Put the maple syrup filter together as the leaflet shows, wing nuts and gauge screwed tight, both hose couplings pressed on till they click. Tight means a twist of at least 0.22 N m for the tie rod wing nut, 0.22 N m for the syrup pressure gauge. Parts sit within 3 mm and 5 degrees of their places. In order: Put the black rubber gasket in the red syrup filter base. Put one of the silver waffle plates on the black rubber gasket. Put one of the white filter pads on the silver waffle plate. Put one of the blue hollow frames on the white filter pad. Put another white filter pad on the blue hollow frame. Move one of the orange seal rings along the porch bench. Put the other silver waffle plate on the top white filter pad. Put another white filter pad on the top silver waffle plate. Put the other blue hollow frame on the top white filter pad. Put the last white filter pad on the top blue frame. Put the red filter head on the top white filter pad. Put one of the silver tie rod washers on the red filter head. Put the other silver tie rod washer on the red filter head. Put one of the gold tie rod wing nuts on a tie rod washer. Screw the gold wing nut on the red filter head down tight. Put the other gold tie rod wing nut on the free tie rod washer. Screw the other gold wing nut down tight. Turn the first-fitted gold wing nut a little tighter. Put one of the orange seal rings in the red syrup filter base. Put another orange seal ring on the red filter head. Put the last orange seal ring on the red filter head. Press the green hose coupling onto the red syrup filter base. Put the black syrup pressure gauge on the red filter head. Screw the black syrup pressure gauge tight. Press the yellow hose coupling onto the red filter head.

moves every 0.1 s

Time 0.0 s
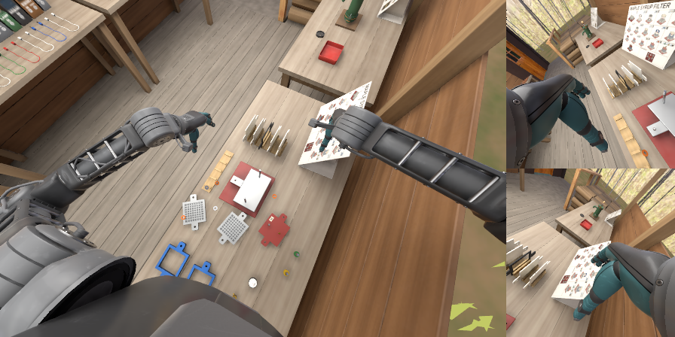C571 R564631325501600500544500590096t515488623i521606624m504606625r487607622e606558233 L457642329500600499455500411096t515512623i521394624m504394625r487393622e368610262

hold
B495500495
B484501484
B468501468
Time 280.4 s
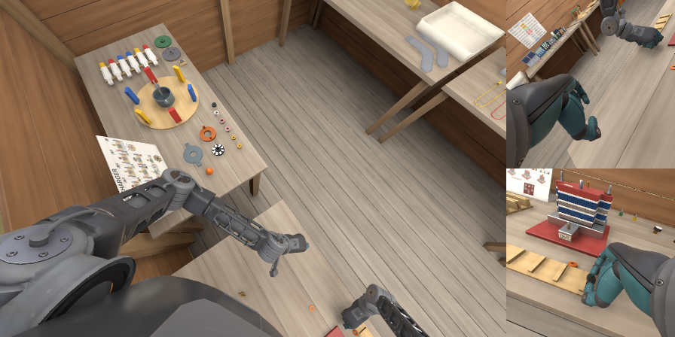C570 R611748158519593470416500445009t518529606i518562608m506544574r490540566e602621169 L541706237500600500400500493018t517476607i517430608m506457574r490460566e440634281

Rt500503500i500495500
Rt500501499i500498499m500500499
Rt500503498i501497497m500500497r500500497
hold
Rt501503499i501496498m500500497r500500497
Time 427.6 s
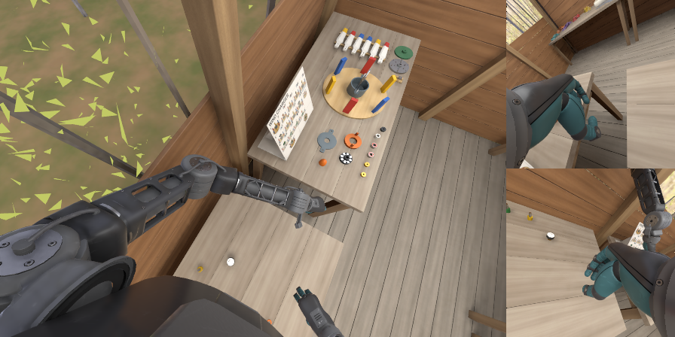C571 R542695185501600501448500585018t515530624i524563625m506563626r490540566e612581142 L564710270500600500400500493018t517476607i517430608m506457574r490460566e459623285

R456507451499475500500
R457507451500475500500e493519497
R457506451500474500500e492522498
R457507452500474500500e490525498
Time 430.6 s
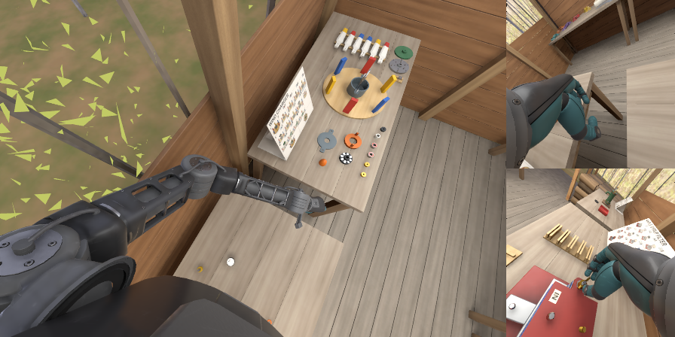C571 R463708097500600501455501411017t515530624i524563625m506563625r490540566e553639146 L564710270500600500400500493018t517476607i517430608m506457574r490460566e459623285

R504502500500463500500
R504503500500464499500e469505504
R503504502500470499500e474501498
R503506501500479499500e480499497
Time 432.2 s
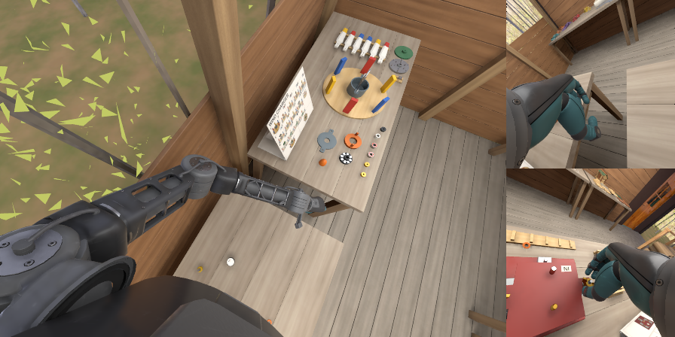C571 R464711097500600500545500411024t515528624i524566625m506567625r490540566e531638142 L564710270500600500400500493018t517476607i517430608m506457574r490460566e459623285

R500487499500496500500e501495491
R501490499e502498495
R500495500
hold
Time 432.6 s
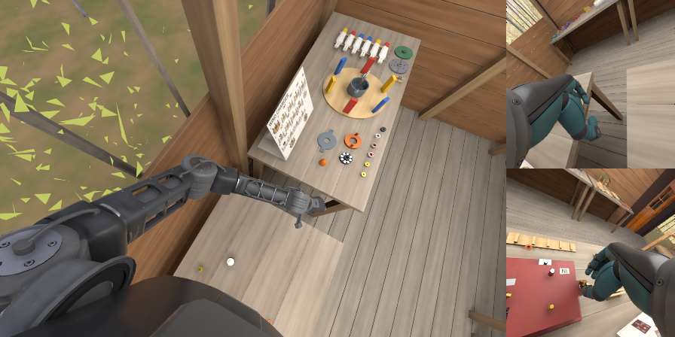C571 R464707097500600500546500411024t515527624i524566625m506567625r490540566e531637140 L564710270500600500400500493018t517476607i517430608m506457574r490460566e459623285

hold
hold
R500501500500498500500t500501500m500499500
R500501500500497500500t501505499i500497499m500497499r500500498
Rt500501500i500499500m500499500r500500499
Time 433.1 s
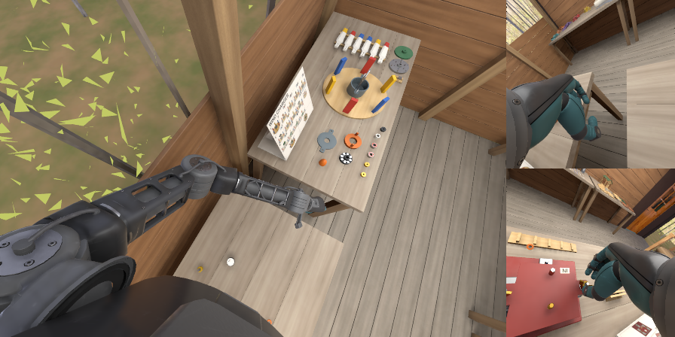C571 R464708097500600500548500413020t515530623i524565625m506565625r490540565e531637140 L564710270500600500400500493018t517476607i517430608m506457574r490460566e459623285

R500500500500499500500t500505499i500497500m500497499r500500499
Rt501509498i499496499m500495498r500500497
Rt500499500i500501500m500499500r500500501
Rt500502500i500499500m500498500r499500500
Rt499496501i500502501m500502501r500500502
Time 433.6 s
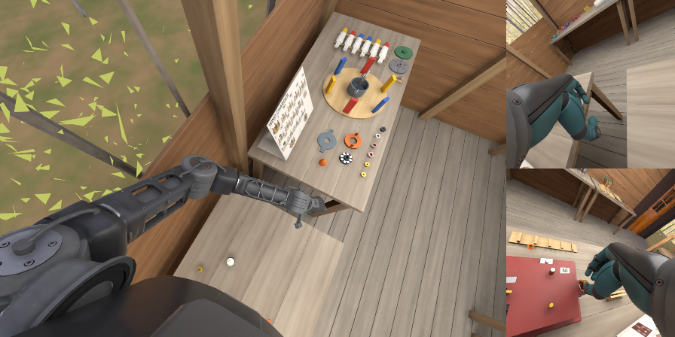C571 R464708097500600500549500413014t515533623i523563625m506562624r490540565e530637140 L564710270500600500400500493018t517476607i517430608m506457574r490460566e459623285

Rt500503500i500498500m500499500r500500499
Rt500496501i500501500m500502501r500500501
R500501500t500502500i500499500m500499500
R500505500t500496501i500501500m500501500
R500509500t500502500i500499500m500499500
R500511501t500498501m500501501
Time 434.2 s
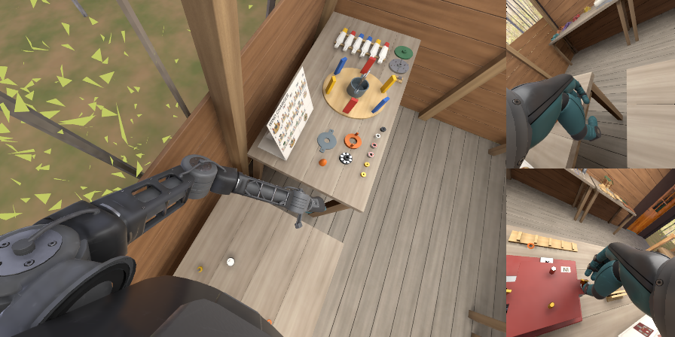C571 R464709097500600500549500413016t515532624i523563625m506562625r490540566e530637141 L564710270500600500400500493018t517476607i517430608m506457574r490460566e459623285

R500510500500502500500
R500506500500513500500
R500502499500526500500
R502500499500532500500
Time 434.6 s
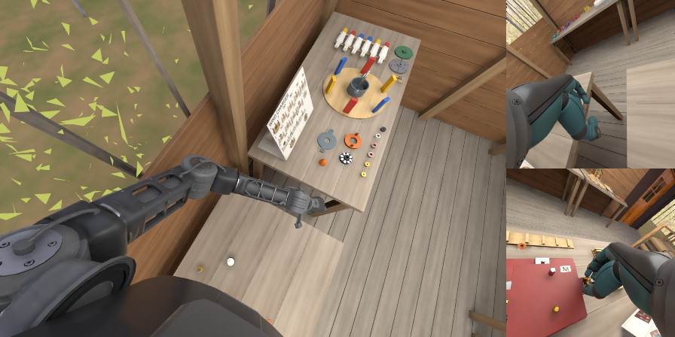C571 R464712097500600500538500407017t515531624i523563625m506563626r490540566e534637140 L564710270500600500400500493018t517476607i517430608m506457574r490460566e459623285

R501500499500533500500
R500500499500533501500
R500500499500533501500
R500500499500532501500
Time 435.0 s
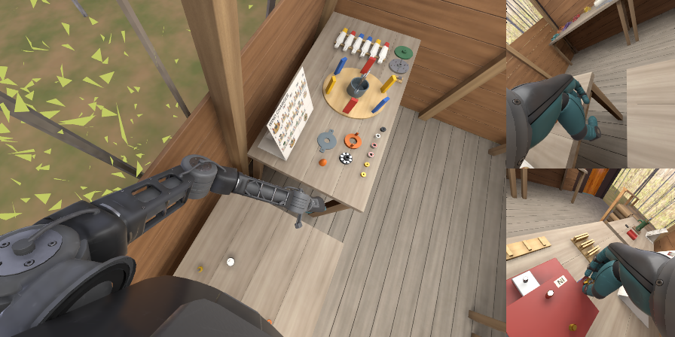C571 R465712097500600500484500401017t515531625i523563625m506564626r490540566e547634135 L564710270500600500400500493018t517476607i517430608m506457574r490460566e459623285

R499500499500532500500
R499500500500533500500m500498499
R498500500501533501500
R497500501501533501500m499496498
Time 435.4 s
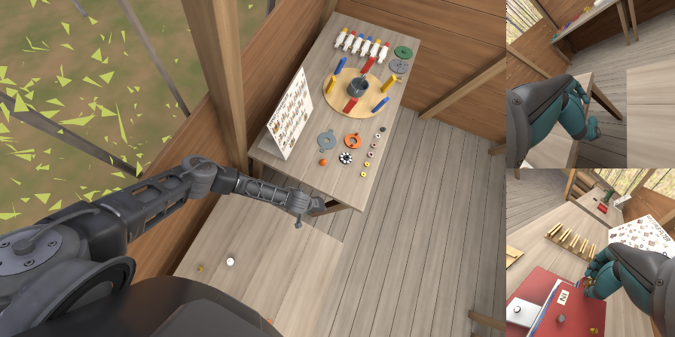C571 R464712096501600500441500419023t511528625i523563625m508569627r490540566e556628129 L564710270500600500400500493018t517476607i517430608m506457574r490460566e459623285

R499500500500533501500t506504499m498492497
R502500497500533500500t505505499m499492497
R501500496500533500500t506506499m500497499
R498499497501533500500t503505499i500501500m500501500
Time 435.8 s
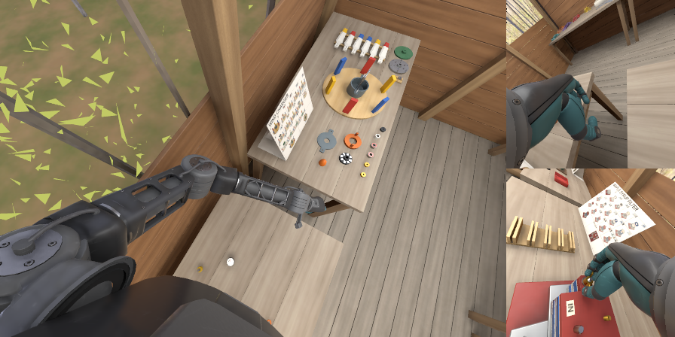C571 R464713096501600500410501456020t515527625i524562625m506562624r490540566e560618120 L564710270500600500400500493018t517476607i517430608m506457574r490460566e459623285

R498499498501530501500t499509498i500499500m500499500r500500499
R498499500501519501500t499508498i499499500m500497500r500500497
R499500501t499498501i500501501m500500501r501500500
Ri500502501
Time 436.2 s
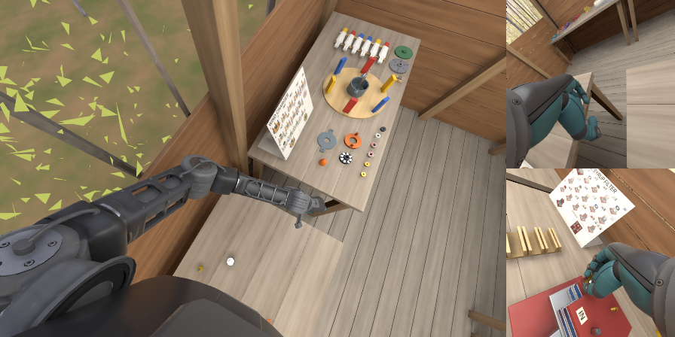C571 R464712095500600500401500483014t515534624i524562625m506563625r490540564e556607111 L564710270500600500400500493018t517476607i517430608m506457574r490460566e459623285

Rt500496501r500500502
R498500503500499500500t500495500i499505500m500504500
R498500503500489500500i499506500
R499500503500479499500
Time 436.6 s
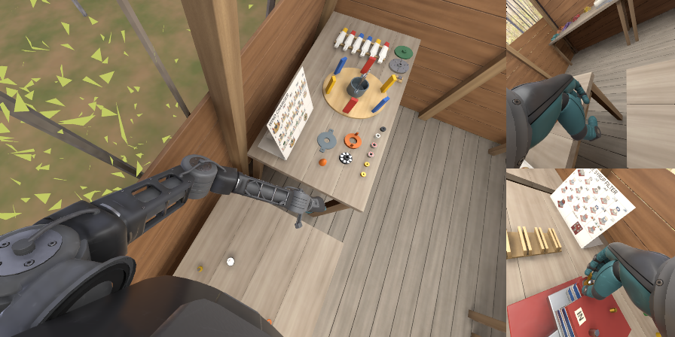C571 R463712095500600500402500482021t515529625i524566626m506565626r490540566e557610113 L564710270500600500400500493018t517476607i517430608m506457574r490460566e459623285

R502499501500475499500m500501500
R502496499500478500500i500499500
R501490499499487500500t497500500
R500486499499495500500t497501500i500498500
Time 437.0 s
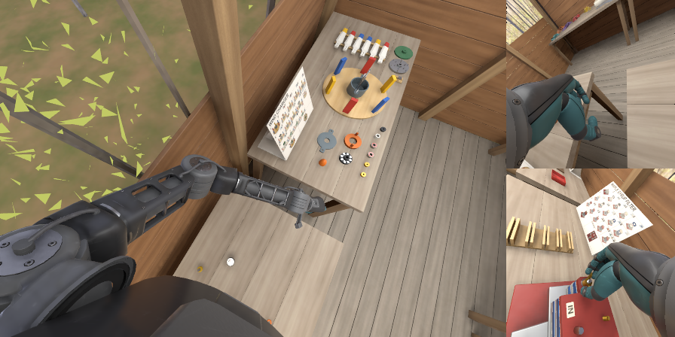C571 R464710096500600501412501452027t517525625i524568626m506567626r490540566e561619121 L564710271500600500400500493018t517476607i517430608m506457574r490460566e459623285

R499488499i500498499
R499494498t497503499
Rt500501500
hold
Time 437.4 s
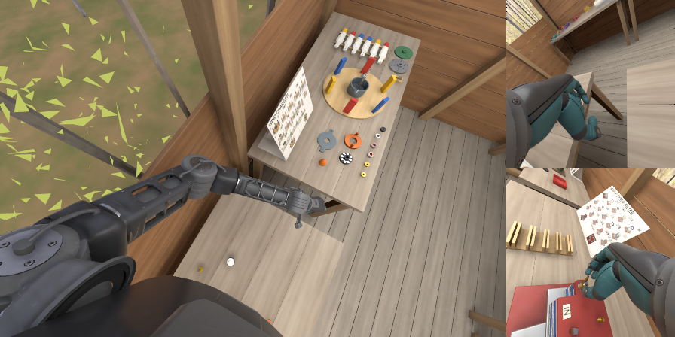C571 R464707096500600500412500452024t514527624i523566625m506567626r490540566e562618120 L564710270500600500400500493018t517476607i517430608m506457574r490460566e459623285

R501500500
Rt501500500
hold
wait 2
B500500496
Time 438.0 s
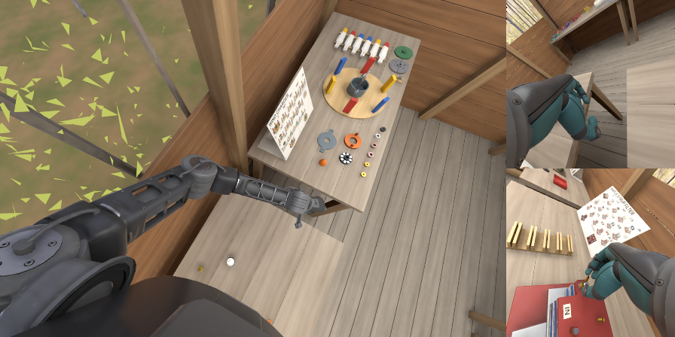C571 R464707096500600500413500451024t515527625i523566625m506567626r490540566e562618120 L564710270500600500400500493018t517476607i517430608m506457574r490460566e459623285

B500500488
B500500477
B500500468
B500500459
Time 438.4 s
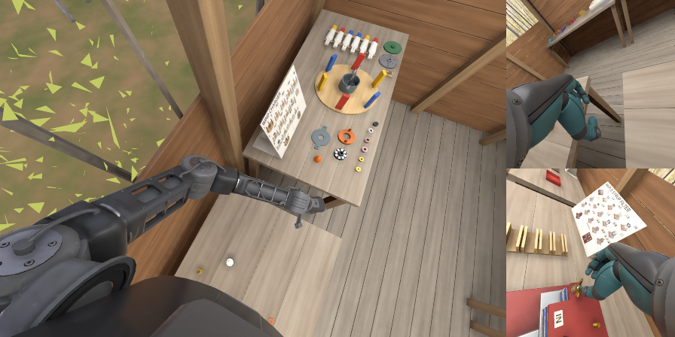C570 R467704096500600500413500451024t515527625i523566625m506567626r490540566e565614120 L568706271500600500400500493018t517476607i517430608m506457574r490460566e463620286

B500500451
B500500443
B500500437
B500500431
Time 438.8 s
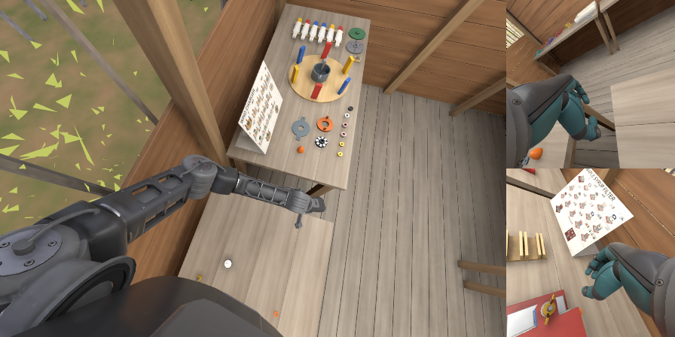C571 R463709095500600500412500452024t515527625i523566625m506567626r490540566e562620119 L564712269500600500400500494018t517476607i517430608m506457574r490460566e459625284

B500500426
B500500421
B500500418
B500500417
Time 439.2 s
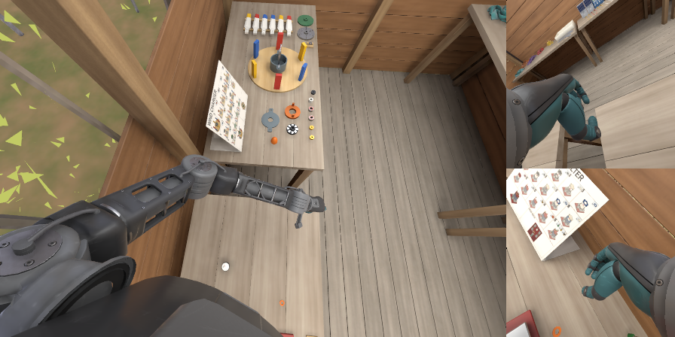C570 R462706100500600500411500454024t515527625i523566625m506567626r490540566e561617122 L567709272500600500400500496018t517476607i517430608m506457574r490460566e463622290

B500500416
B500500416
B500500418
B500500421
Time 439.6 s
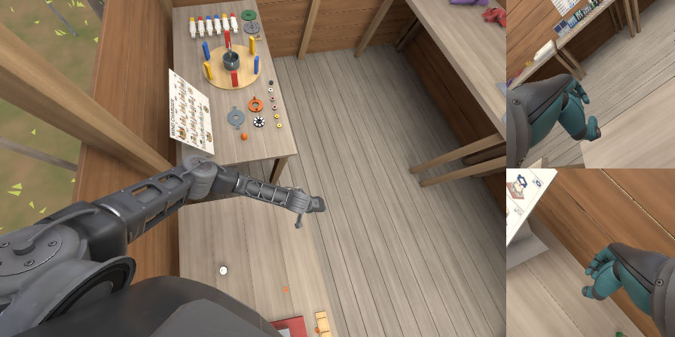C570 R468708100500600500413500450024t515527625i523566625m506567626r490540566e564619123 L566711276500600500400500492018t517476607i517430608m506457574r490460566e464624290

B500500424
B500500428
B500500434
B500500441
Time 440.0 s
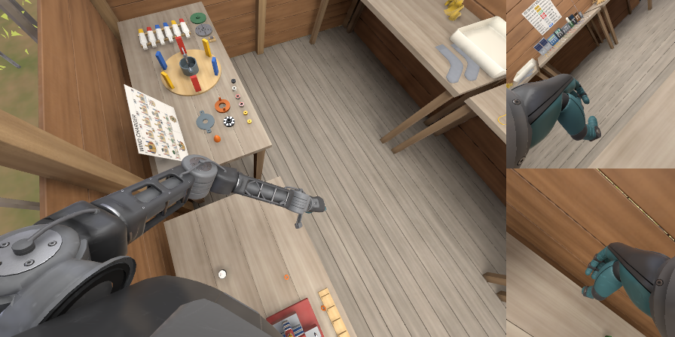C570 R469707102500600500413500452024t515527625i523566625m506567626r490540566e567617126 L569710276500600500400500493018t517476607i517430608m506457574r490460566e464623291

B500500449
B500500456
B500500465
B500500474
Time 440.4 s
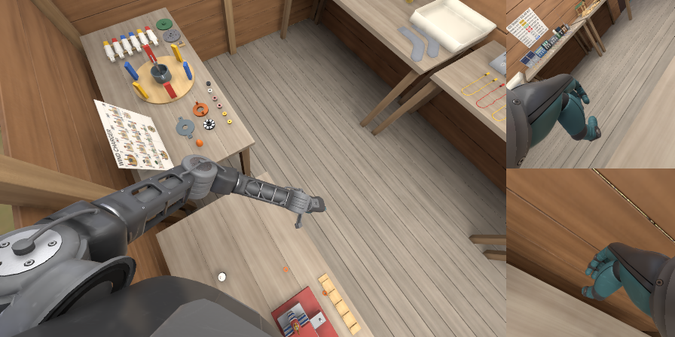C570 R464703104500600500413500451024t515527625i523566625m506567626r490540566e561614128 L563706279500600500400500492018t517476607i517430608m506457574r490460566e459619294

B500500483
hold
hold
hold
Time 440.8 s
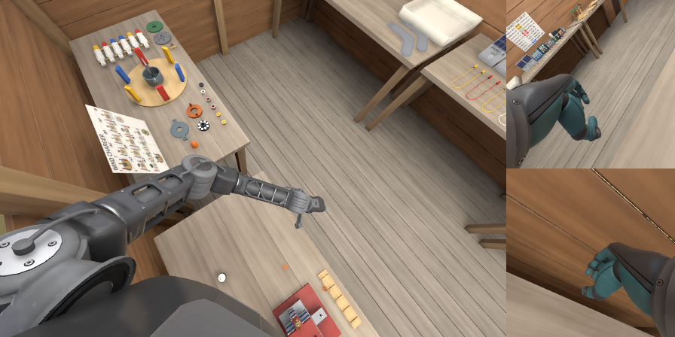C570 R469707098500600500414500450024t515527625i523566625m506567626r490540566e567618125 L566710275500600500400500491018t517476607i517430608m506457574r490460566e460623288

R510500509500502500500t500502499i500501500m500499499 B500500499
R522500519500504500500t501506499i500499500m500496499r500500499
R535501529500506500500t500503500i500497501m500496500r501500500
R541500536500508500500r500500501
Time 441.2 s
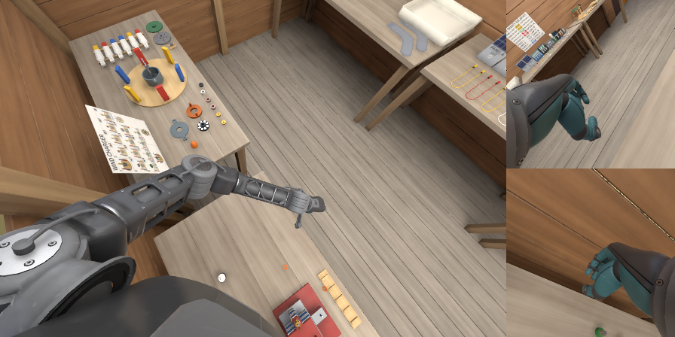C570 R477707105500600500411500454018t516531624i524566625m506564625r490540565e575616127 L566710275500600500400500491018t517476607i517430608m506457574r490460566e460623288

R546500540500509500500t499500500i500499500m500499500r500500501
R548501541500508500500i500498500
R547501541500508500500
R547500541501509500500t500499500i500499500
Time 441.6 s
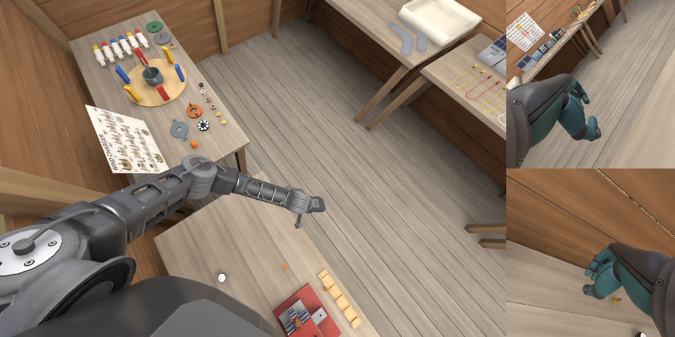C570 R496707123500600500406500465016t515531624i524563626m506563625r490540566e592610134 L566710275500600500400500491018t517476607i517430608m506457574r490460566e460623288

R547500540501509500500
R547501540500509500500
R547501541500509500500
R547500541500508500500
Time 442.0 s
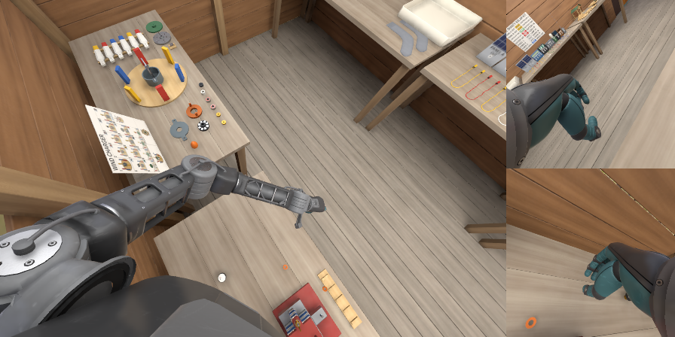C570 R513707138500600500403500477017t515531624i524563625m506563625r490540566e606600143 L566710275500600500400500491018t517476607i517430608m506457574r490460566e460623288

R547500541500508500500
R547501541500509500500
R545501539500509500500
R542501536500508500500
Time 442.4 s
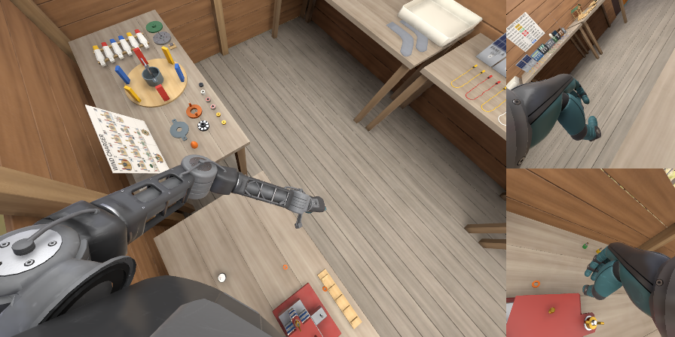C570 R533707156500600500401500489017t515530624i524563626m506563625r490540566e615590151 L566710275500600500400500491018t517476607i517430608m506457574r490460566e460623288

R533500528500506500500
R523500519500504500500
R512500510
R505501505500501500500
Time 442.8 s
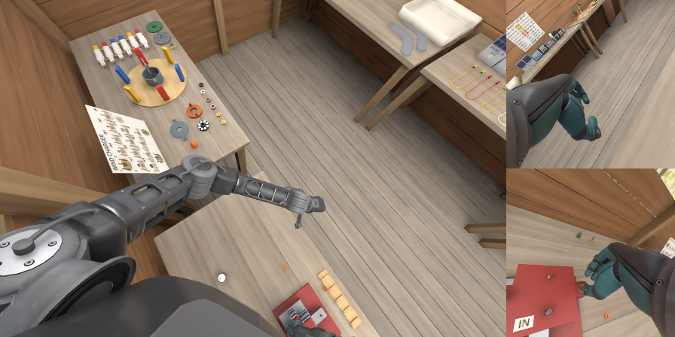C570 R546707167500600500400500497017t515530624i524563625m506563625r490540566e617586153 L566710275500600500400500491018t517476607i517430608m506457574r490460566e461623288

R501500501
R500500500
hold
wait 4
Re502500505
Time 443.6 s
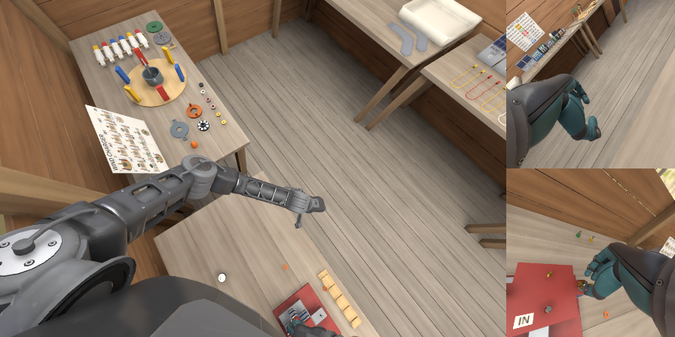C570 R546707167500600500400500498017t515530624i524563625m506563625r490540566e617586153 L566710275500600500400500491018t517476607i517430608m506457574r490460566e461623288

hold
R501500501e503500507
Re503500507
R501504499
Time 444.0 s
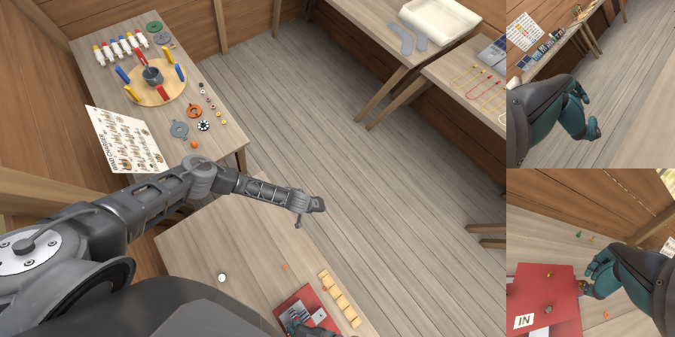C570 R546707167500600500400500498017t515530624i524563625m506563625r490540566e619585156 L566710275500600500400500491018t517476607i517430608m506457574r490460566e461623288

R500509496
R499511496
R499510499500501500500
R500506500500512500500
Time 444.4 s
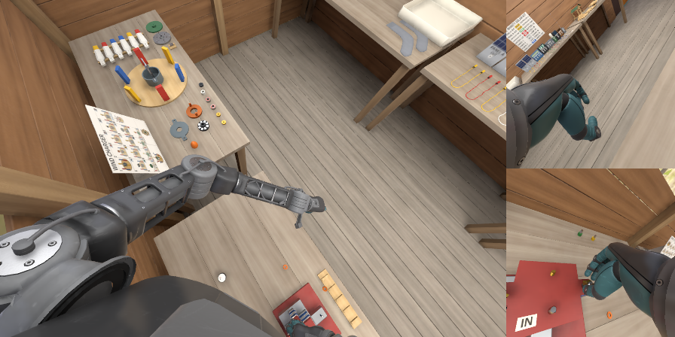C570 R546711166500600500400500498017t515530624i524563626m506563625r490540566e618589158 L566710275500600500400500491018t517476607i517430608m506457574r490460566e461623288

R499502500500525500500e502500503
R500500499500532500500
R500501502500533500500e497500491
R498500499500533500500
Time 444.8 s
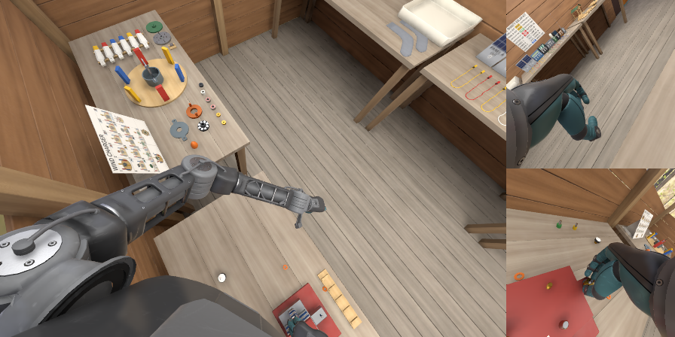C570 R546712166500600500408500538018t515530624i524563626m506563625r490540566e618589156 L566710275500600500400500491018t517476607i517430608m506457574r490460566e461623288

R499500500500533500500
R499500501500533500500m500499500
R499500501500533500500t503502501
R500500501500533500500
